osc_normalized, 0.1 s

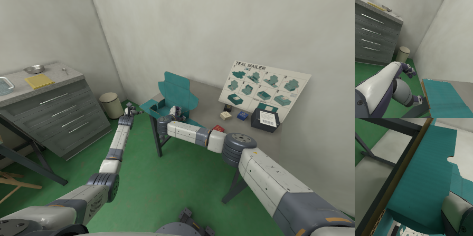R 687 31 837, 53 -75 -38, 81 58 -1, 0, tips 17 36 106, 20 50 107, 6 45 62, -10 43 56, -22 41 51. L 762 372 783, 81 -35 -47, -40 -91 0, 60, tips 15 -10 125, 23 -85 126, 6 -84 125, -10 -40 66, -21 -39 60. Base. Head 6 44. Camera 127 9 1341, 72 8 -69, 11 -99 0

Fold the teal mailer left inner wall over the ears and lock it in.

[0.000, 0.000, 0.000, 0.000, 0.000, 0.000, 1.00, 0.000, 0.000, 0.000, 0.000, 0.000, 0.000, 0.000, 0.000, 0.000, 0.000, 0.000, 0.000, 0.000, 0.000, 0.000, 0.003, -0.002, 0.008, 0.000, 0.000, 0.000, -0.25, 0.000, 0.000, 0.000, 0.000, 0.000, 0.000, 0.000, 0.000, 0.000, 0.000, 0.000, 0.000, 0.000, 0.000, 0.000, 0.000, 0.000, 0.000, 0.000, 0.000]
